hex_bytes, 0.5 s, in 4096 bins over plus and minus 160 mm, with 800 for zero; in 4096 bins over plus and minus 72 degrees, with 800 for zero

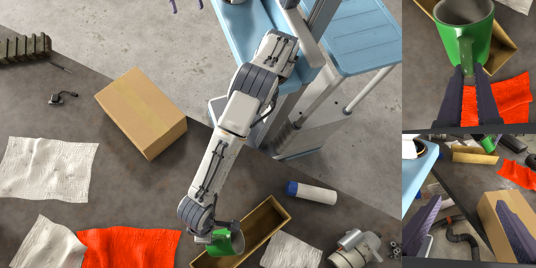R -46 703 726, 26 45 -85, -92 -16 -36, 80. L 21 876 20, 14 97 -21, -3 -21 -98, 14. Camera 1066, 0 93 37, 100 0 0

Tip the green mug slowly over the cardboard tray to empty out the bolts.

8008008008008008000008728F980489668D677FFF
